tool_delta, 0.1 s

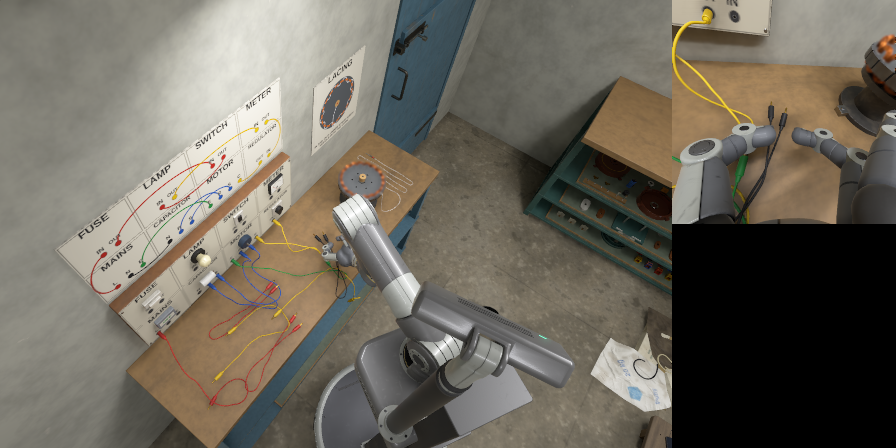R 101 1487 854, -47 53 71, 77 -15 62, 18, tips 0 -22 158, 30 125 157, 0 20 160, -30 125 157. Base. Camera 2381, 6 85 53, 100 -7 0

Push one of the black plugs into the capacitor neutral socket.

R481502516496500502499t500500500i500500500m500500500r500500500
